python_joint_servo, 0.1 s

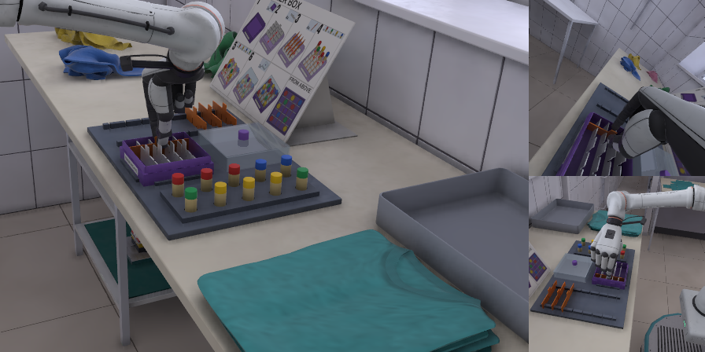R joints 5 13 91 14 96 -127, 576 114 925, 1 9 -100, 10 99 9, 1, tips 21 49 177, 22 83 178, 9 60 99, -14 57 88, -31 56 81. Torso joints 302. Base. Camera 138 -1096 1460, 44 79 -43, 88 -47 5
arm.servo_j([0.085, 0.220, 1.582, 0.251, 1.669, -2.221])
arm.gripper.move(0.001)
arm.move_thumb(0.021, 0.049, 0.177)
arm.move_index(0.022, 0.083, 0.178)
arm.move_middle(0.009, 0.060, 0.099)
arm.move_ring(-0.014, 0.057, 0.088)
arm.move_little(-0.031, 0.056, 0.081)
torso.move(0.302)
base.move(0.000, 0.000, 0.000)

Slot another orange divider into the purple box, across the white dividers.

arm.servo_j([0.084, 0.214, 1.546, 0.233, 1.700, -2.197])
arm.move_thumb(0.021, 0.050, 0.176)
arm.move_middle(0.009, 0.060, 0.103)
arm.move_ring(-0.014, 0.057, 0.090)
arm.move_little(-0.030, 0.056, 0.084)
